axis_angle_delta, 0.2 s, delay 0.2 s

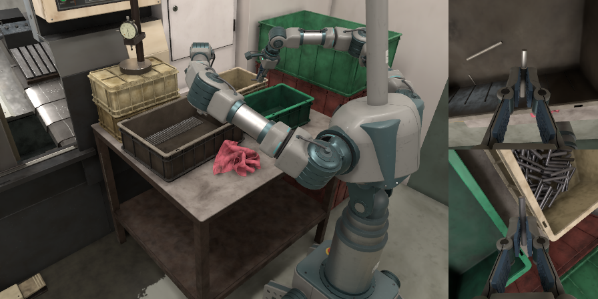R 686 -215 891, 40 -6 -91, 81 -44 39, 6. L 647 143 877, -1 1 -100, -17 -98 -1, 6. Base. Camera -307 905 1526, 61 -56 -56, -67 -74 1

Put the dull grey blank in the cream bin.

right position: 8.4 2.9 -0.2; rotation: -0.22 -0.35 0.91 11.9; gripper: 0.0
left position: 1.4 1.4 -8.7; rotation: 0.02 -0.03 1.00 12.7; gripper: 0.0
